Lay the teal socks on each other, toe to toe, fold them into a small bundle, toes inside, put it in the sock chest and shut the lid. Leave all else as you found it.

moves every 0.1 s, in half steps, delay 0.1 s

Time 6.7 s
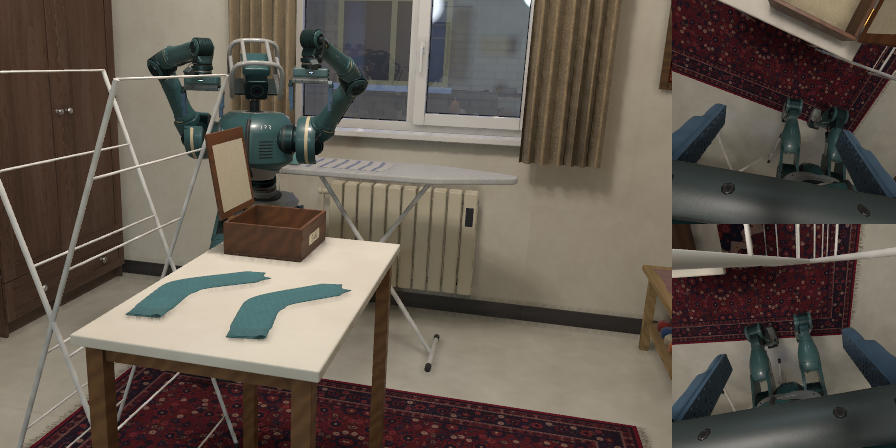C514 R393548801500600501401500511110e347508859 L482538786500600499401500511110e517517843

hold
R505500516e488502504
R512500544e477502513
R513500546e480500516
R507500525
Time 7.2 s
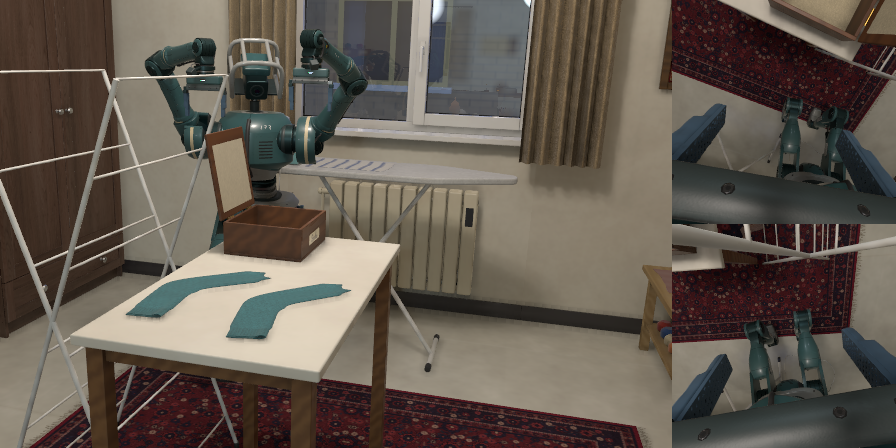C514 R395548808500600500401500511110e344508861 L482538786500600499401500511110e517517843

hold
R500500500
hold
hold
B500502500
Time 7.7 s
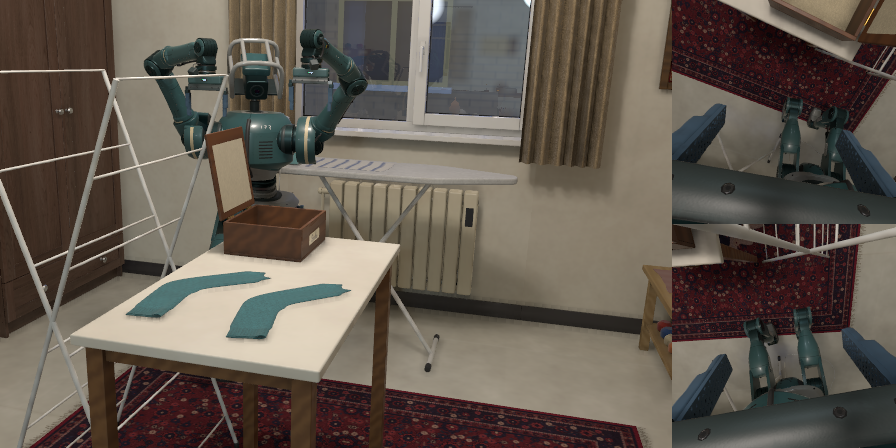C514 R395548808500600501401500511110e344508861 L482538786500600499401500511110e517517843

B500504500
B501505500
B501507499
B501509499
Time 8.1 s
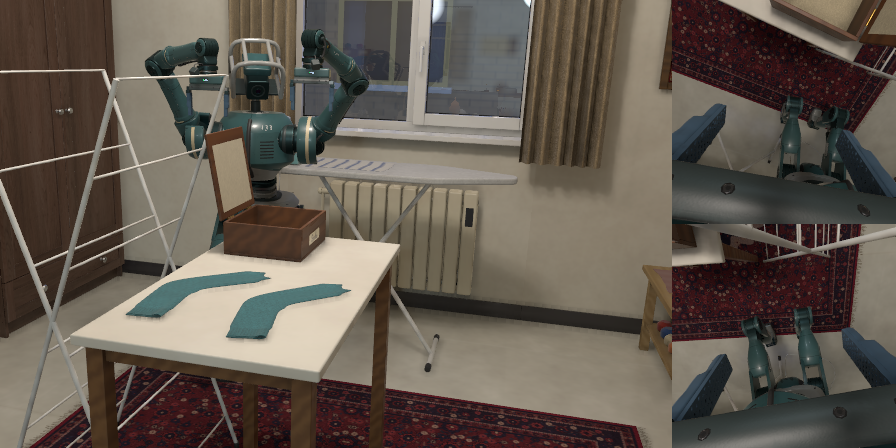C514 R397548808500600501401500511110e346508860 L484538785500600499401500511110e519517843

B501510499
B501512499
B501514499
B502516499
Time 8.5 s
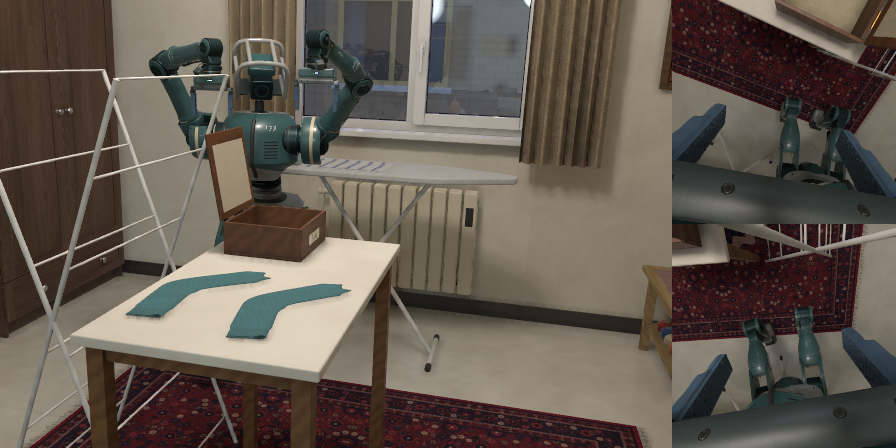C514 R401548807500600501401500511110e351508860 L488538784500600499401500511110e524517842

B502517499
B502518498
B502520498
B503522498
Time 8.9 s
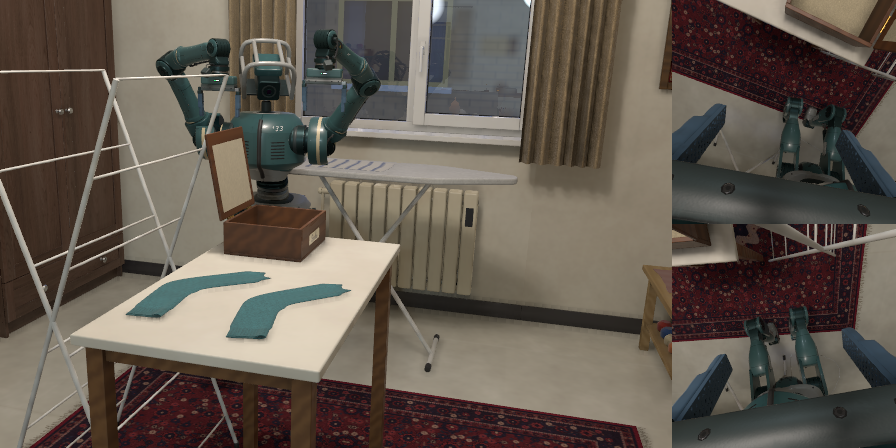C514 R408548806500600501401500512110e358508859 L495538782500600499401500512110e531517840

B503524499
B503525498
B502526498
B503527498
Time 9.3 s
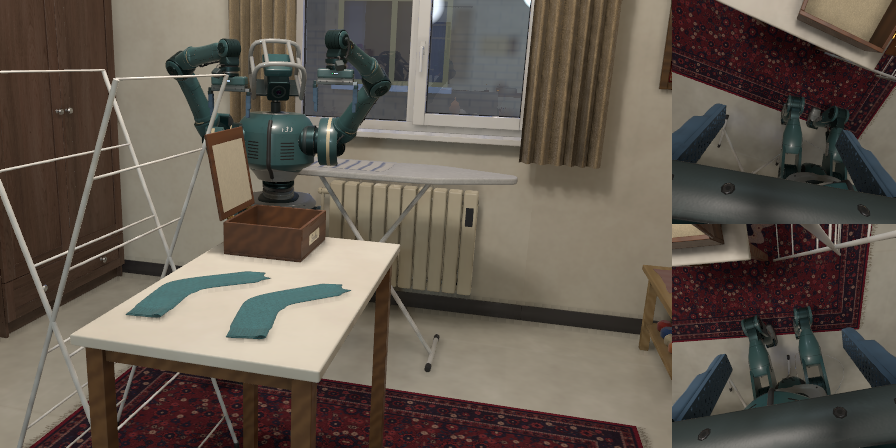C514 R418548803500600501401500512110e368508857 L505538780500600499401500512110e541517837

B503528498
B503530498
B503532497
B504533497
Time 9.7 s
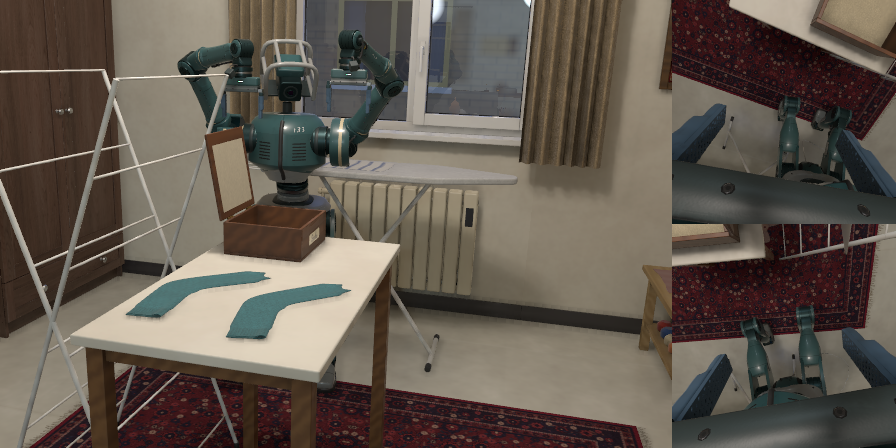C514 R430548801500600501401500513110e380508854 L516538777500600499401500513110e553517833

B504534497
B504534498
B504535498
B504537497
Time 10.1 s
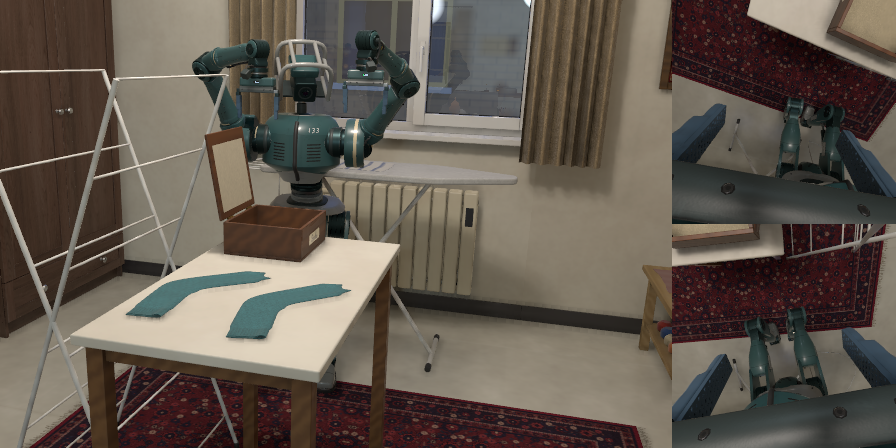C514 R442548798500600501401500514110e394508852 L528538773500600499401500513110e567517829

B504538497
B504538497
B504538497
B504539497
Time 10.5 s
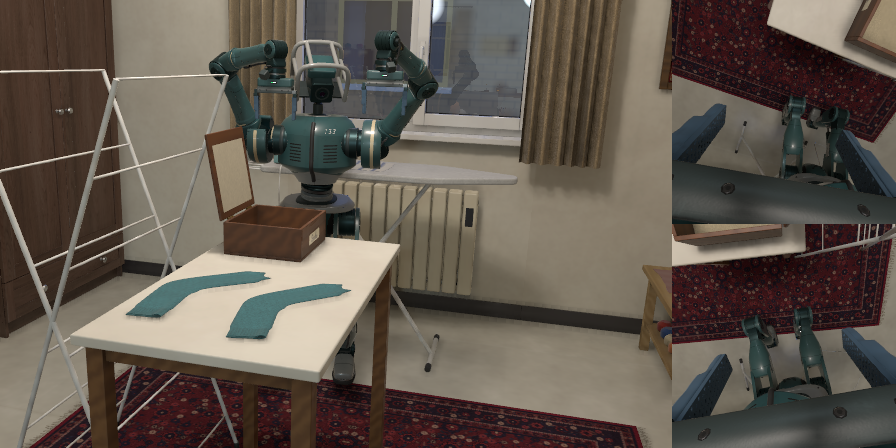C514 R457548795500600501401500515110e409508848 L543538769500600499401500514110e582517825

B504540497
B505541497
B505541497
B505542497
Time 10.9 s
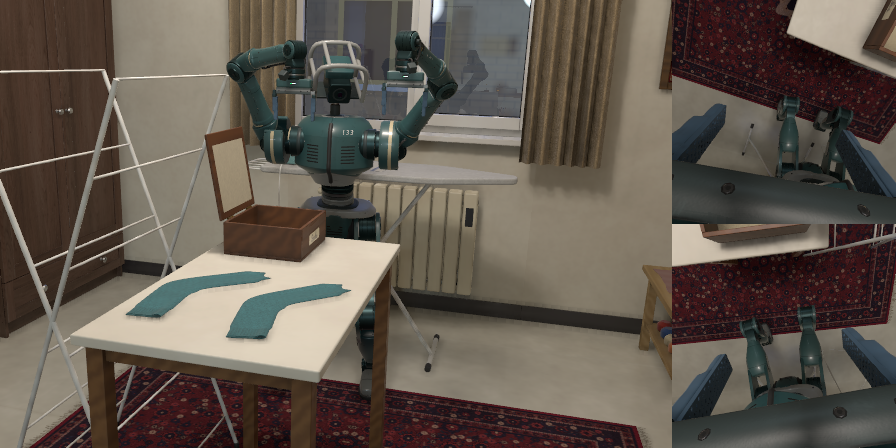C514 R474548790500600501401500516110e426508845 L560538764500600499401500515110e598517820

B504542496
B504542496
B504542497
B505542497
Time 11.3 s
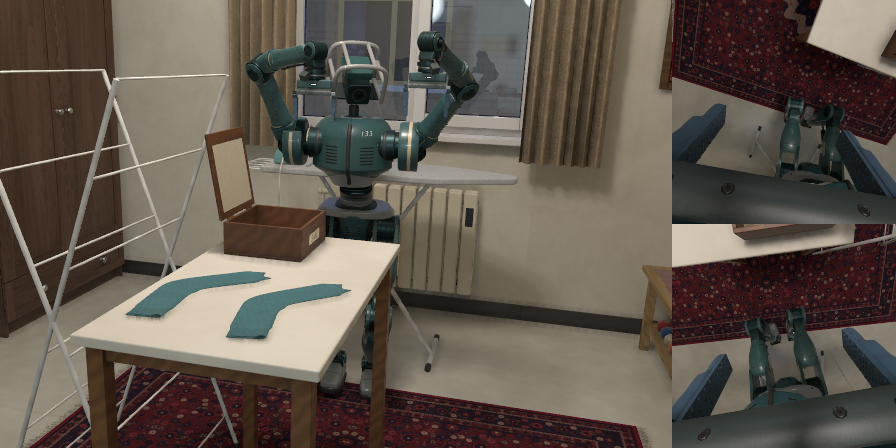C514 R489548787500600501401500516110e443508841 L574538759500600499401500516110e615517814

B505543497
B505543497
B505542497
B505542496
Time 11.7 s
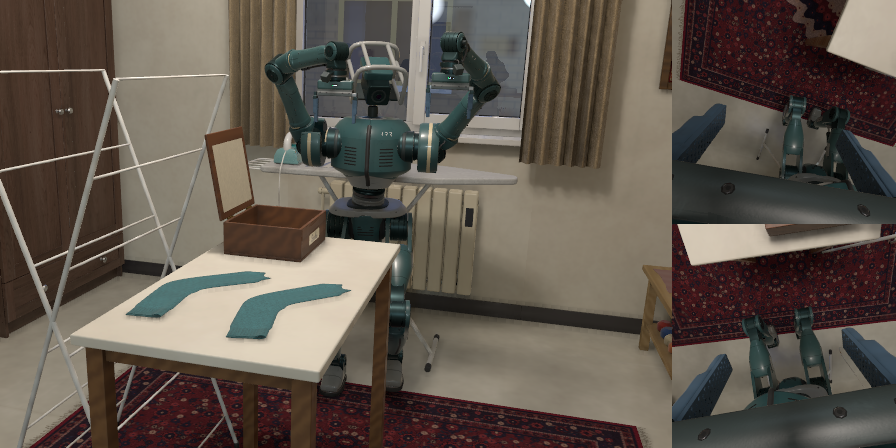C514 R507548781500600501402500517110e460508837 L593538753500600499401500517110e632517808

B504542496
B504541497
B504541497
B505540497
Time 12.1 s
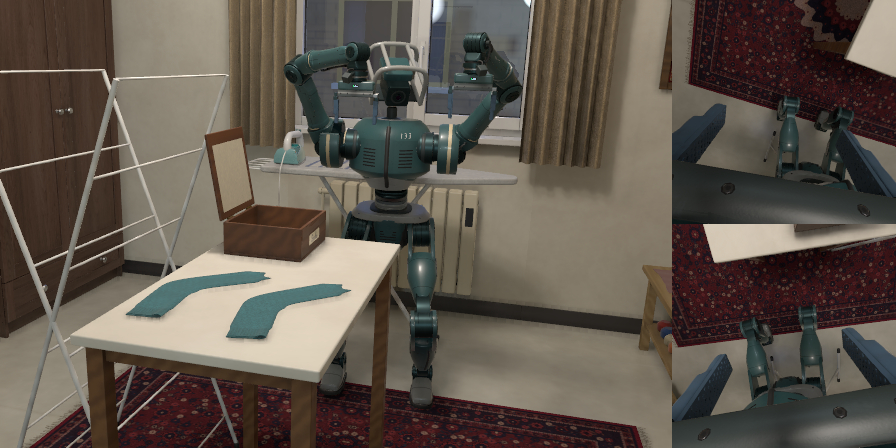C514 R522548778500600501402500518110e476508833 L607538749500600499402500518110e648517803

B505540497
B504540497
B504539497
B504538497
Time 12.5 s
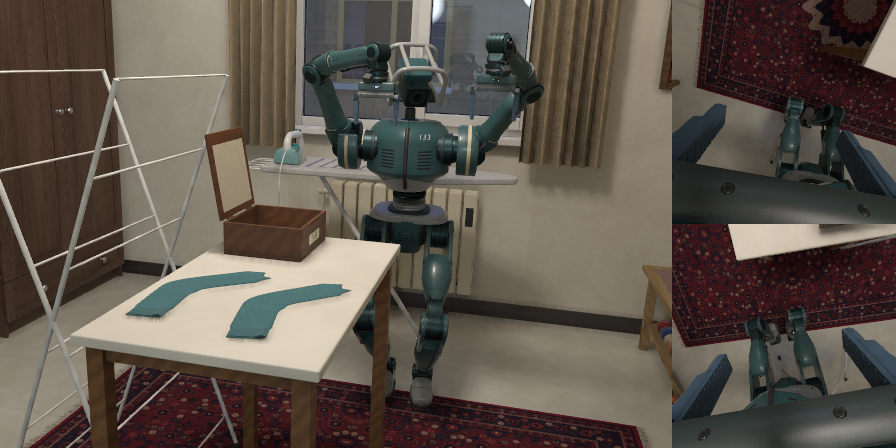C514 R539548773500600501402500519110e492508829 L624538743500600499402500519110e664517797

B504537497
B504536497
B504535497
B504534498
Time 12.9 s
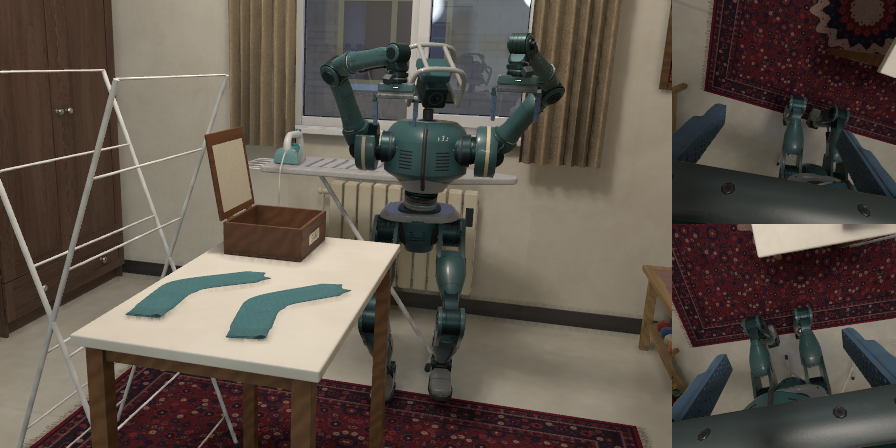C514 R553548768500600501402500520110e507508825 L637538738500600499402500520110e678517792

B503533498
B503532498
B503531497
B504530497
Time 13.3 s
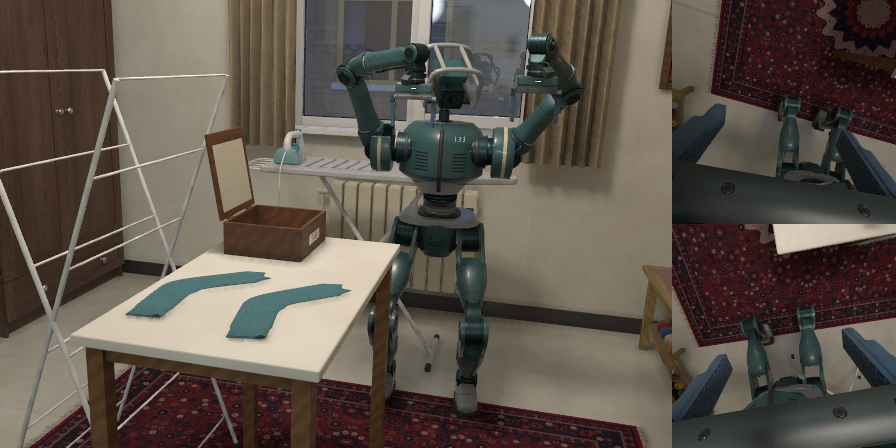C514 R565548765500600501402500521110e520508822 L650538734500600499402500520110e691517787

B503528498
B503527498
B503525498
B503524498
